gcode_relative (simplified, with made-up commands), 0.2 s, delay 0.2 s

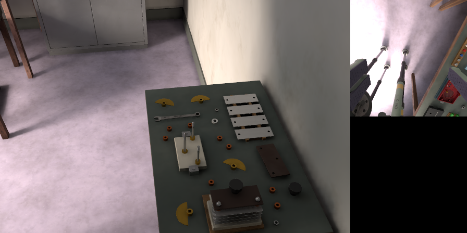R 410 -194 1082, 0 0 -100, 0 -100 0, 120. Base. Camera 503 -846 1528, 32 66 -69, 90 -44 -1

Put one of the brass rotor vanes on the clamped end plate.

M100 (base) 43.4 -0.6 -0.6
